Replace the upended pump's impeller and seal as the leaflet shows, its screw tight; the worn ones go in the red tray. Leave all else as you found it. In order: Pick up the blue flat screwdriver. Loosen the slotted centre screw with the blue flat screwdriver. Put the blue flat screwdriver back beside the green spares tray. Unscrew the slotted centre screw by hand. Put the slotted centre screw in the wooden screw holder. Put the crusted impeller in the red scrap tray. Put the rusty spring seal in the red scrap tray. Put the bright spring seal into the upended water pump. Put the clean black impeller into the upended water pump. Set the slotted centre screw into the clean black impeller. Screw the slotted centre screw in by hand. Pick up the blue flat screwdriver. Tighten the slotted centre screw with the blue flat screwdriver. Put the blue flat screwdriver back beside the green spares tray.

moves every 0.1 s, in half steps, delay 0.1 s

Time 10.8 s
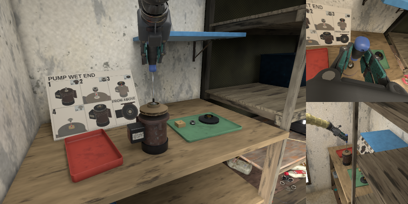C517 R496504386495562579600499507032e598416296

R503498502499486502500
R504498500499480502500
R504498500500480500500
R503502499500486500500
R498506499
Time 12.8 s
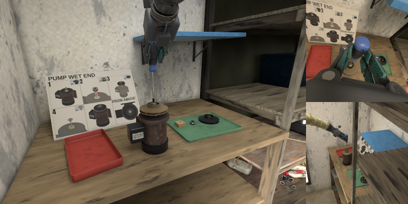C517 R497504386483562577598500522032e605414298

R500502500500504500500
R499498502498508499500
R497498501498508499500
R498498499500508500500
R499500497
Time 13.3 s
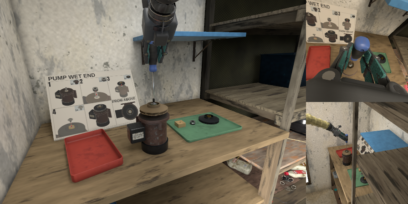C517 R497504386487562577599500517032e604414298

R500504500502498501500
R502504501500486500500
R503504502500478500500
hold
R500506500501502498500e493500493
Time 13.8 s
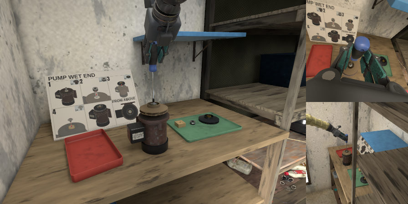C517 R497504386479562576597501526032e606413299

Re483502489
hold
hold
hold
R500500504498498499500
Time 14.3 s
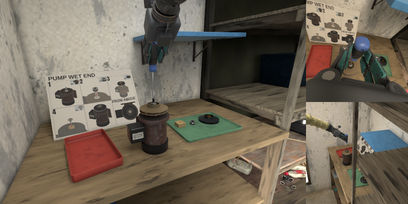C517 R497504386481561577597500524032e605413298

R500498504498496499500
R502496504500494500500
R502498501
R499500497500498500500
R498504499500500500500
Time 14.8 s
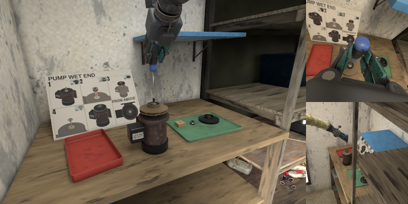C517 R497504386479562576596500527032e607413299

R499504502500512500500
R497504501500522500500
hold
R498506499501500498500
R504506500501494503500
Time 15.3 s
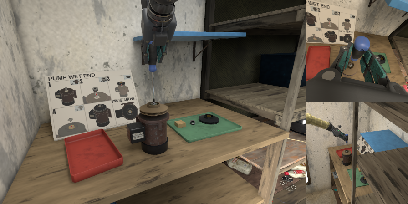C517 R496504386487562577598499518032e603414298

hold
hold
R497506501499500497500
hold
hold
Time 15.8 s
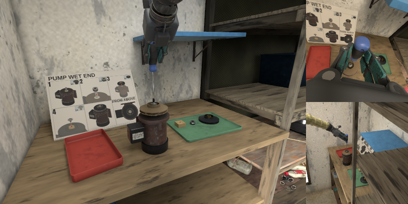C517 R497504386484561577598500520032e604414298

R499502502498504499500
R497498501498506499500
R497498501500506500500
hold
R500500500500502500500
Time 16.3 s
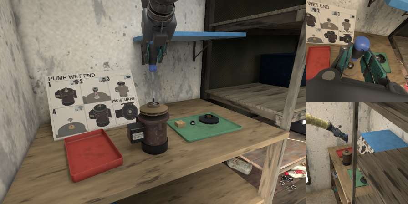C517 R496504386487562577599500516032e603414298

R500504500500500500500
R502504501500488500500
R504500500500476500500
R504500500500486500500
R501502498500502500500
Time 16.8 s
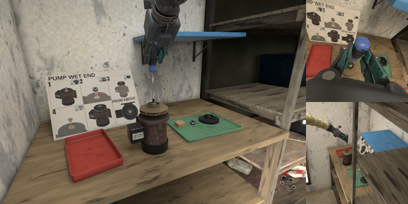C517 R497504387480562576597500526032e606414300

R495502497
hold
hold
hold
R501502503500486500500e517496506
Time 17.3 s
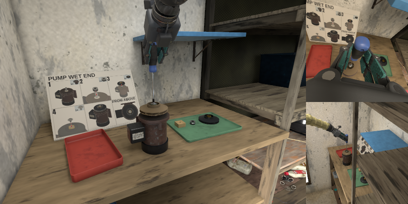C517 R497504386481562576597501524032e606414299

R501504503501472498500
R505504503500466500500
R505504503498464499500
R502504504499462497500
R502504504499462497500
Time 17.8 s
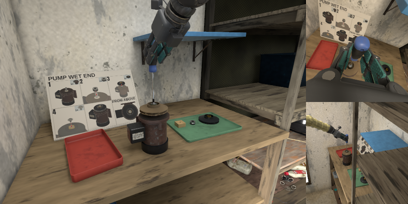C517 R498504387461561569587501549032e616412304

R502504504499464497500
R504502505499464497500e557512553
R502502504501464498500
R502504504501464498500
R502504504499464497500
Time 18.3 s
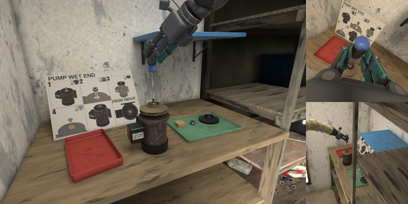C517 R498504387441562552566500575032e631414318

R502504504499464497500
R501504506501464498500
R503502507500466500500
R503502507500478500500
hold
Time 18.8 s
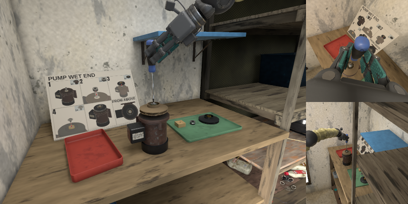C517 R499504388428562531540501592032e650430343

hold
hold
R497500501501504498500
R499496502500510500500
R500484500
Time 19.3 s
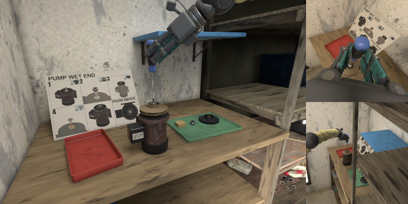C517 R499504388428562531541501591032e652433346

R501472498504504498500
R523460512503500488500
R548458526505496477500
R571472538505490465500
R585492545505488458500
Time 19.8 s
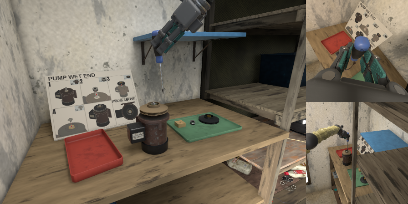C517 R506496392436569534541492591032e656432345

R589514547506488454500e525518516
R588534549505488451500e511512509
R578552542502486452500e495512511
R569568537502486452500
R560582533502484452500
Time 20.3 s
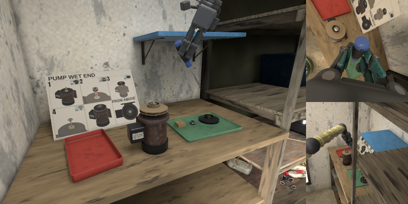C517 R529504404466589531521475594032e662438351

R549590527499484452500
R541598521497484453500
R534600517497484453500
R527602513497484453500
R522602509494484454500
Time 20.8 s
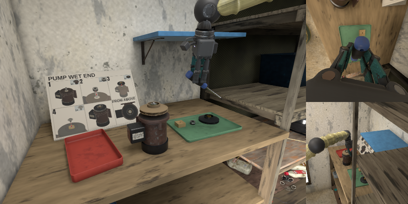C517 R541530411503596527494473596032e651443355

R516606508491484454500
R515606507489484453500e402540516
R513608506490484453500
R508604503489486458500
R504604500491488466500
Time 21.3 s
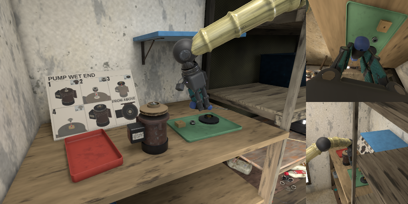C517 R546558413539589522471490595032e627453361

R504598500493492477500
R503580499496496488500
R501558498497498493500
R500542500499498497500
R500534500500498500518
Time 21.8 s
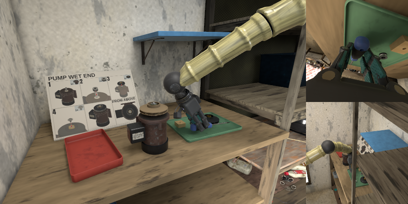C517 R547580413553583519466500594032e611467365

R499518497
R499506497
hold
hold
hold
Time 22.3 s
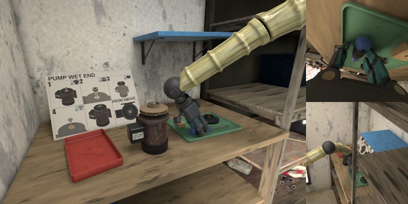C517 R547584413552583520465500594050e610470366

R500474500
R500446500502504501500
R499432497511520509500
R497428498520540517472e521450478
R495428497524550522500
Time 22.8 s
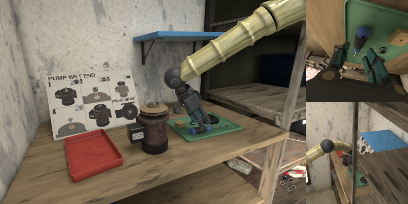C517 R547573413550584519475493597050e613465364

R492428495525554523500
R487428494524556522500
R484430492521558523500
R479434489521558523500
R474434486519558522500
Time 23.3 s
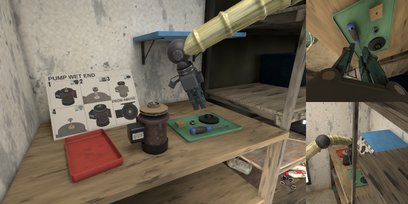C517 R543553411540591515531472591022e619452358

R466438483518558521500
R460444481516558520500
R453450477516560520500e479470466
R448454474514560519500e473472464
R444462472513560520500e471478467
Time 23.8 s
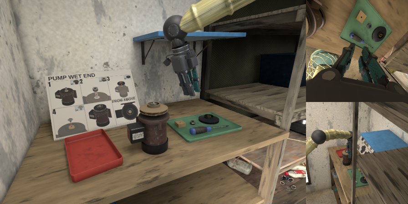C517 R532538406529595511579470553022e617443349

R442472472512560519500
R438478470510562518500
R437482469508562517500e474498486
R434490465505562518500e480510502
R437496469505562518500e487520513
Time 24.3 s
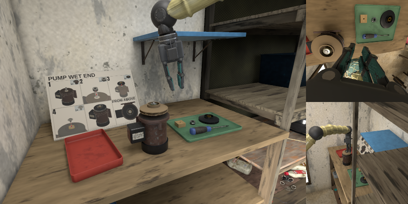C517 R516531398518598506598482497022e608439342

R435502468504562517500e481518507
R435506468502562515500e480520509
R435512468500564514500e482526517
R442522472499562516500e485528519
R458532480499554513500e496530526
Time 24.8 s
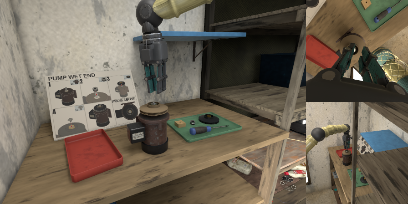C517 R498533390506600502580496441022e603445345

R475534487498542511500e502524523
R489522495498524506500e501512513
R497506498498508503500
hold
hold
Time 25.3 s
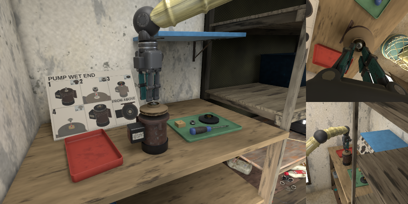C517 R493538387500600500562500422022e602450349

R502510501500514500495
R502518504500528500500
R500518504500532500500
R498514503500528500500
R500510500500516500500
